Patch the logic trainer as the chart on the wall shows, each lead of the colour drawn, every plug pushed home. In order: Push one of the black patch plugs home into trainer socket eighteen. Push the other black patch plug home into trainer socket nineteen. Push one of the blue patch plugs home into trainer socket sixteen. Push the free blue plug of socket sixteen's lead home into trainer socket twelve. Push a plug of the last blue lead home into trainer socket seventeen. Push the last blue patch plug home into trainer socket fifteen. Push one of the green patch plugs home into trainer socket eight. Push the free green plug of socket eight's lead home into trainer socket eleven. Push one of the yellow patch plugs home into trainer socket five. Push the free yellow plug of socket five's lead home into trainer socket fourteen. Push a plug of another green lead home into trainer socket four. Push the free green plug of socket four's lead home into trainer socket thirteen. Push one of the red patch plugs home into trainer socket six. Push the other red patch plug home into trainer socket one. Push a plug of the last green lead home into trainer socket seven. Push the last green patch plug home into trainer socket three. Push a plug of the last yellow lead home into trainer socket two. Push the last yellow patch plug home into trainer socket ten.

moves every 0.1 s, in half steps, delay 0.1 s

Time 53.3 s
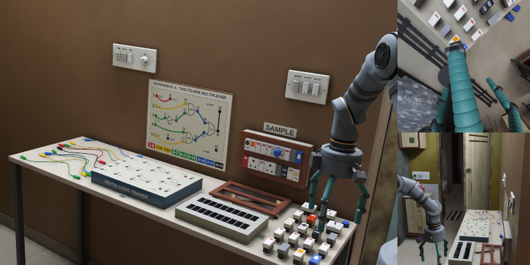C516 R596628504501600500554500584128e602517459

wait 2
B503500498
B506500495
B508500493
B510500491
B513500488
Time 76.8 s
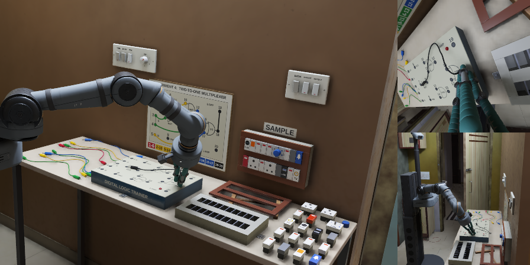C516 R493653610490586551594525477015e452562558

R500528497
R498518499
R500508500494500501510
R500504500494500501505
R499500502
hold
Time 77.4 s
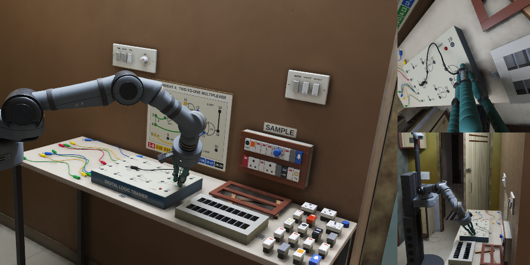C516 R493653610489587548594525476019e452561559

R499498502
R499496502496500499500
R500492500491500498500
R499488502487500498500
R499486502485500496500
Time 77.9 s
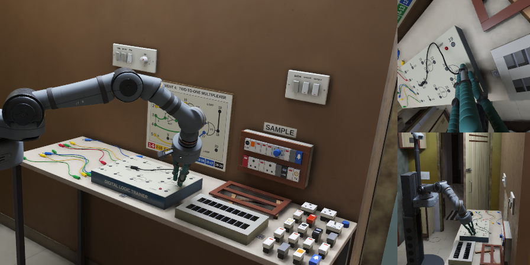C516 R493651610490590543594522475020e451558562

R499486504485500496500
R500486503485500496500
R500488500485500496500
R500490500487500498480
R499496502
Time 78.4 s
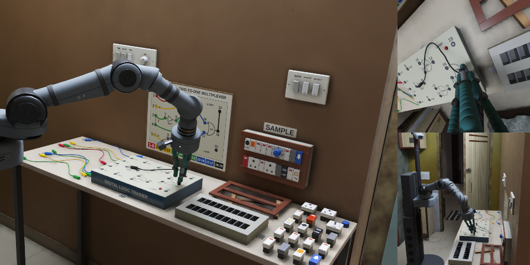C516 R493647611493595531595516472020e448553568

R499500504
hold
hold
hold
R500502500
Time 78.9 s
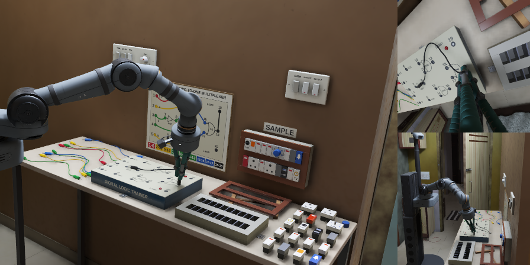C516 R493647611493595530595515472007e448553568

R500506500
R500510500
R500514500
R500520500
R500526500
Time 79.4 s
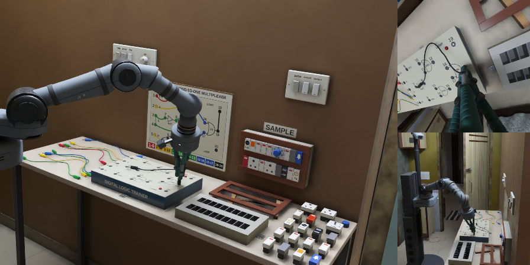C516 R493647611494595531595515472006e449554568

R500530500
R498536499
R498540499
R498546499
R498550499
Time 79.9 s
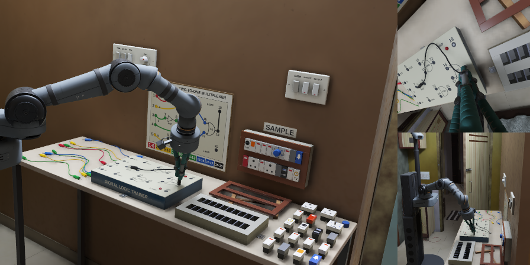C516 R493648611494594533595515472006e449554568

hold
hold
R500552500
R500554500
R500556500
R499556502
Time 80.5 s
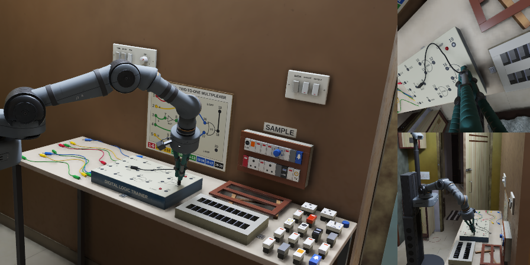C516 R493648611494594533595516472007e449555567

R499554502
hold
hold
R499528502
R500510500492498501514
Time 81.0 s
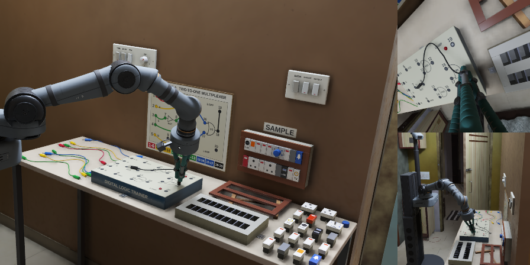C516 R493649611494594533595516472008e449555568

R500506500
R499502502497500500500
hold
hold
R500500500
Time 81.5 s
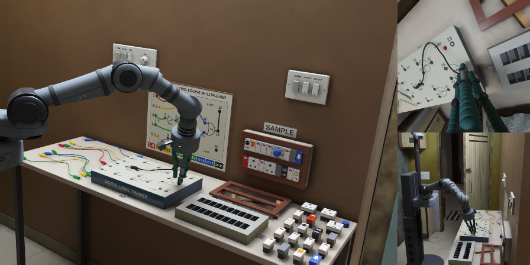C516 R493649611493595530595516472022e449554568

R501498498
R502492494
R503484490500500500503
R504472485
R502460487
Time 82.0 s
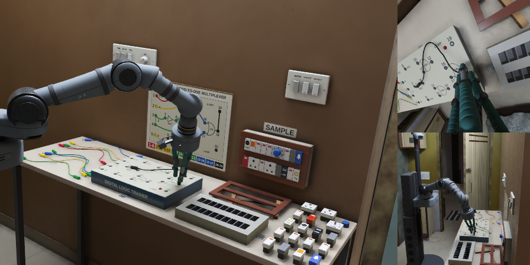C516 R493647610493595530595515472022e449553568

R499442494499500502500
R491430506498500506500e489476502
R470432527498500516500e496490519
R449446544498500526500
R436474559498500533500
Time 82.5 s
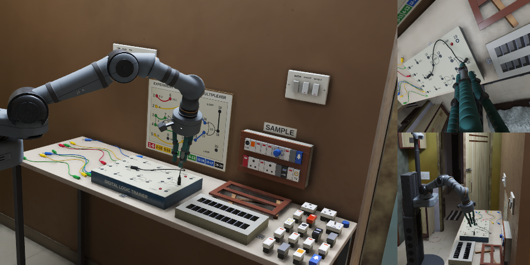C516 R491631610489595529594520472025e447547568

R427502568498502536500
R423518570497502538500
R421524569498500536500
R423532567498500533500
R428538563497502530500
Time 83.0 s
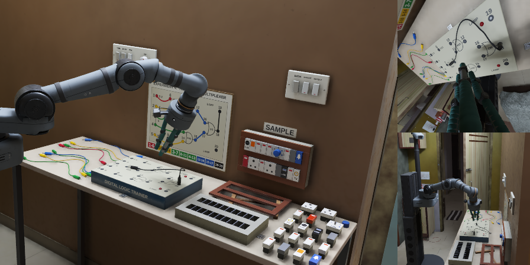C516 R470631630457586528581550470025e449560586

R440542550498502526500
R455544536498500519500
R473534520499500512500
R484522511500500507500
R495512504
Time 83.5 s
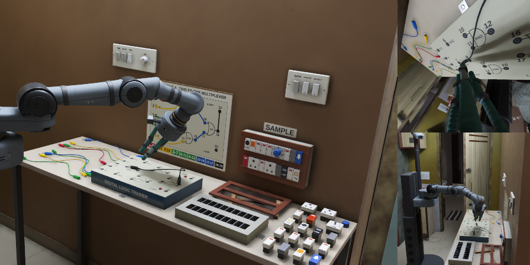C516 R457641640442577526570564468025e449574595

hold
hold
hold
R494504501
R488510503500498500500
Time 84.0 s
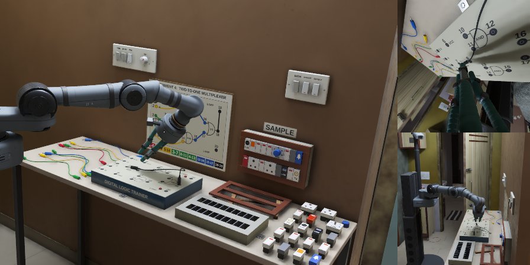C516 R456643641441577526569564468025e449573595

R475518506500496500500
R467526510500494500500
R471526508500494500500e491500506
R482524504e494504501
R492522501501498498500e498508499
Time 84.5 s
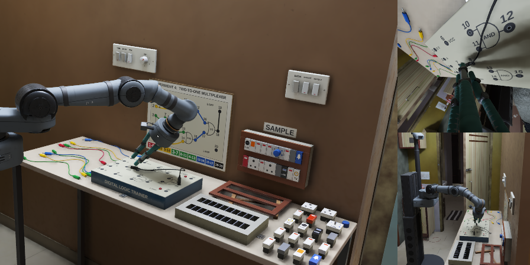C516 R450648643440577524571564471025e447572596

R496522502
R499520502
R499514502
R500508500
hold
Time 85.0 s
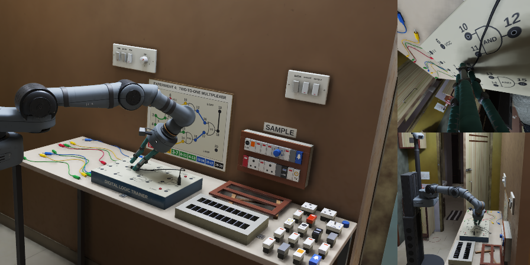C516 R449653643440577524571564472025e447574596

hold
R500504500500500500475
hold
hold
hold
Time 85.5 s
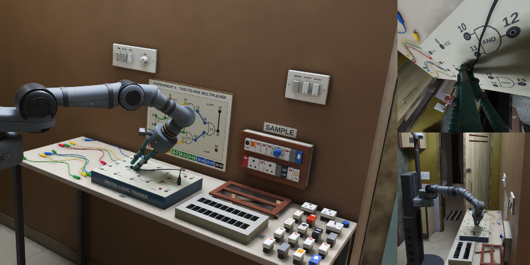C516 R449653643440577524571564472016e447575596

hold
hold
hold
hold
hold
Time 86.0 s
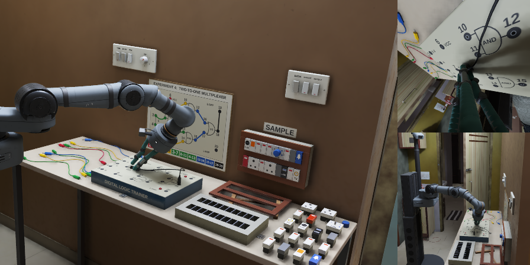C516 R449653643440577524571564472015e447575596

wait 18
R500492500
R500480500498500499500
R503466500496500495500
R506460499496500489500
R514460498493500480500
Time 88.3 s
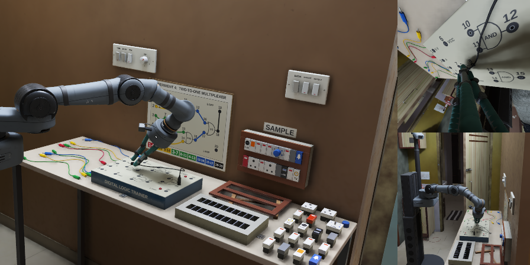C516 R450648643443579523573562470015e446570596

R521462496489502472500
R525466494487502468500
R526468495488502466500
R529470494488502466500
R533474492488502466500
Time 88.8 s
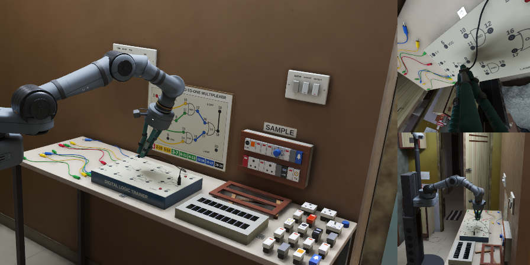C516 R457638641471595514587532464015e436548595

R536478492487502468500
R538482493487502468500
R540486493488502466500
R542488491488502466500
R544490488488502466500
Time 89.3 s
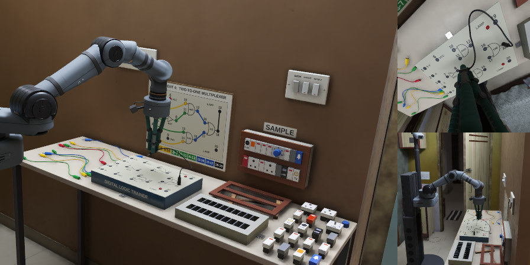C516 R467633639502600502592499460015e428540596

R547494490488502466500e476496505
R547496490488502466500
R547494490488502466500
R547492490489502464500
R547494490489502464500
